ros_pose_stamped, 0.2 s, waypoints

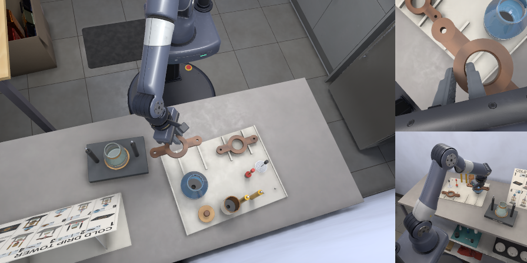R 554 -131 187, 19 36 -91, 88 -47 0, 18. Base. Camera 878 -243 1103, -33 19 -92, 28 95 9
pose: {position: {x: 0.5542, y: -0.1305, z: 0.1867}, orientation: {x: -0.839, y: -0.503, z: -0.177, w: 0.106}}
gripper: {position: 0.0184}
base: {forward: 0.0000, left: 0.0000, turn_left: 0.000}

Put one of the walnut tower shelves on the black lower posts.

pose: {position: {x: 0.5428, y: -0.1788, z: 0.2011}, orientation: {x: -0.830, y: -0.518, z: -0.177, w: 0.106}}
gripper: {position: 0.0001}
